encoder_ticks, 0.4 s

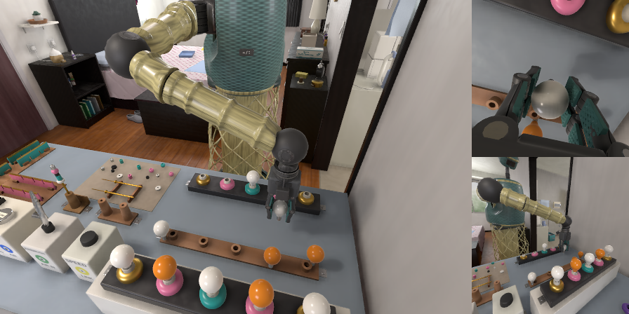R joints 88 16 72 84 90 71 -97, 783 80 97, 1 1 -100, 26 97 1, 41. Torso joints 786. Camera 1251 -50 656, -79 0 -61, 1 100 -1
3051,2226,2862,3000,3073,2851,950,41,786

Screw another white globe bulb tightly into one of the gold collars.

3050,2169,2868,3034,3062,2859,516,36,788
